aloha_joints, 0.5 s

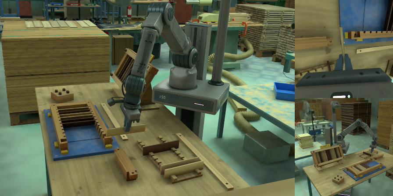R joints 7 45 7 96 -24 52 57, 567 -68 124, -18 -24 -96, -63 -72 29, 6. Torso joints 613. Base. Camera 1730 534 754, -86 -38 -35, -42 91 4
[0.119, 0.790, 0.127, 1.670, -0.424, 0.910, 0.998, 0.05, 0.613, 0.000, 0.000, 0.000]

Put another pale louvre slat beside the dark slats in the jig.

[0.219, 0.866, 0.029, 1.547, -0.527, 1.021, 0.890, 0.00, 0.613, 0.000, 0.000, 0.000]
